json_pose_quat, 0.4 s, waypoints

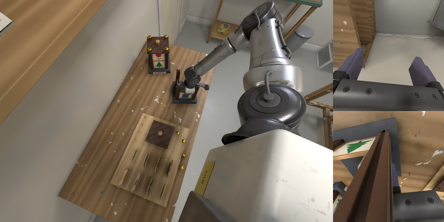R 263 -488 112, 0 -1 -100, -45 89 0, 4. L 279 518 287, 0 0 -100, 0 100 0, 94. Base. Head -62 68. Camera 186 -50 861, 17 -33 -93, -89 -46 0
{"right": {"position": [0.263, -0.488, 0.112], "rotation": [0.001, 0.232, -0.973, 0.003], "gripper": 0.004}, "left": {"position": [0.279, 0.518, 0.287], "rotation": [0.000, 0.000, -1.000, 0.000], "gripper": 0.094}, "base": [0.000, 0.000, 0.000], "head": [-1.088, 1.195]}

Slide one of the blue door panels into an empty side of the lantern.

{"right": {"gripper": 0.018}}
